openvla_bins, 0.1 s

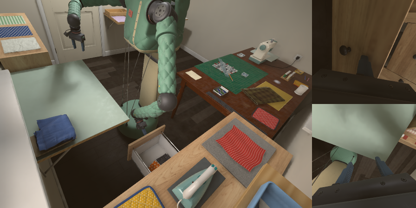R -626 -454 1269, -16 71 69, -95 -31 10, 66. L -86 273 1346, 41 91 0, 49 -22 -84, 0. Base. Camera 1663, 16 -71 -69

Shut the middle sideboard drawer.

128 128 128 128 128 128 152 131 130 126 128 128 128 0 128 128 128
